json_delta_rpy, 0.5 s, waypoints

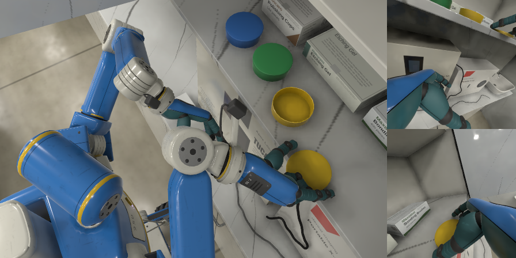R 466 -212 634, 86 5 -50, 6 -100 1, 60, tips 16 -4 125, 15 98 126, 6 43 74. L 350 -40 459, -16 -81 -56, -97 4 23, 61, tips 16 5 124, 16 -98 125, 6 -44 75. Base. Camera 209 -326 1245, 17 40 -90, 90 -44 -3

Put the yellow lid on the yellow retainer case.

{"right": {"position": {"x": -0.2, "y": 0.4, "z": -4.8}, "rotation": {"roll": 0.4, "pitch": -7.4, "yaw": -0.1}, "thumb": {"thumb_x": -0.3, "thumb_y": 0.2, "thumb_z": 0.0}, "index": {"index_x": 0.7, "index_y": -0.5, "index_z": 0.0}, "middle": {"middle_x": 0.0, "middle_y": 0.0, "middle_z": 0.1}}, "left": {"position": {"x": 0.2, "y": 0.3, "z": -0.1}, "index": {"index_x": 0.0, "index_y": -0.2, "index_z": 0.0}, "middle": {"middle_x": 0.0, "middle_y": 0.0, "middle_z": 0.1}}, "base": {"forward": -0.1, "left": -0.2, "turn_left": 0.0}}
